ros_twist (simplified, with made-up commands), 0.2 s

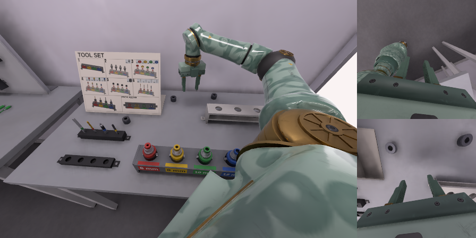R 472 -476 993, 0 0 -100, -53 -85 0, 55. L 308 399 1052, 0 0 -100, 100 -6 0, 35. Base. Head -46 46. Camera 149 -58 1310, 49 -50 -72, -72 -70 0

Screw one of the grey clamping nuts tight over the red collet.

right_twist: {linear: {x: 0.056, y: -0.007, z: -0.027}, angular: {x: -0.03, y: -0.02, z: -0.72}}
right_gripper: {position: 0.055}
left_twist: {linear: {x: 0.000, y: 0.000, z: 0.000}, angular: {x: 0.00, y: 0.00, z: 0.00}}
left_gripper: {position: 0.035}
cmd_vel: {linear: {x: 0.000, y: 0.000}, angular: {z: 0.00}}
head: {pan: 0.00, tilt: 0.00}
